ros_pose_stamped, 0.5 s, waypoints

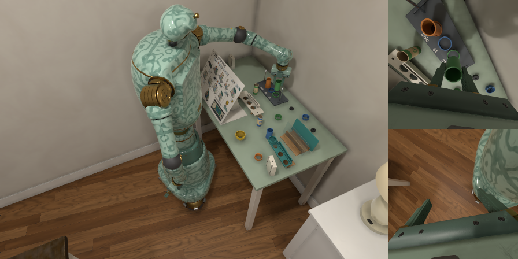R 22 -298 509, -41 -5 -91, 20 97 -15, 110. L 543 418 882, 0 0 -100, 99 -12 0, 36. Base. Camera 497 -907 1956, -26 59 -77, 95 31 -8
right_pose: {position: {x: 0.0223, y: -0.2981, z: 0.5091}, orientation: {x: -0.113, y: -0.971, z: 0.051, w: 0.203}}
right_gripper: {position: 0.1100}
left_pose: {position: {x: 0.5427, y: 0.4182, z: 0.8819}, orientation: {x: 0.749, y: 0.663, z: 0.003, w: 0.001}}
left_gripper: {position: 0.0361}
base: {forward: 0.0000, left: 0.0000, turn_left: 0.000}

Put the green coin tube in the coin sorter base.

right_pose: {position: {x: 0.0224, y: -0.2981, z: 0.5091}, orientation: {x: -0.108, y: -0.973, z: 0.048, w: 0.199}}
left_pose: {position: {x: 0.5421, y: 0.4193, z: 0.8373}, orientation: {x: 0.753, y: 0.658, z: 0.005, w: -0.001}}
left_gripper: {position: 0.0268}
base: {forward: 0.0001, left: 0.0002, turn_left: 0.000}
